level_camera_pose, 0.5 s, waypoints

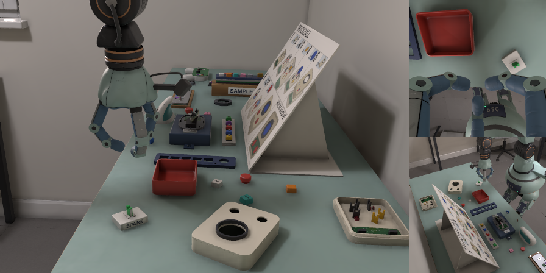R -118 281 672, 2 100 8, -54 8 -84, 24, tips 0 -20 132, 18 10 133, -17 10 133. Base. Camera 375, 1 35 94, 100 -2 0
R471570418502600508446508416024t500500500i500500500m500500500 B500500500

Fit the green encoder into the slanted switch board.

R471580398506600505420507441024t500499500
